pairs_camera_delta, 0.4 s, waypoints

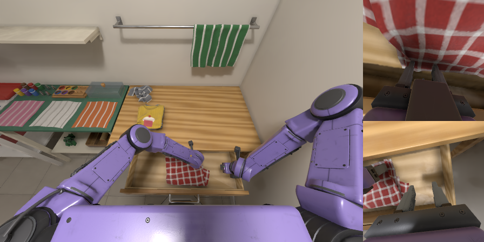R 255 260 707, 0 31 95, 100 0 0, 44. L 69 244 852, -1 22 97, -100 -1 -1, 47. Base. Head 0 54. Camera 1547, 0 -58 -81

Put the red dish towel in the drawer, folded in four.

R: position x=+0 y=+0 z=+0 | L: position x=+11 y=+0 z=+1 rotation rx=+0.0 ry=-0.5 rz=+0.3 grip=+8 | base forward=+0 left=+0 turn_left=+0.0 | head pan=+0.1 tilt=-0.1
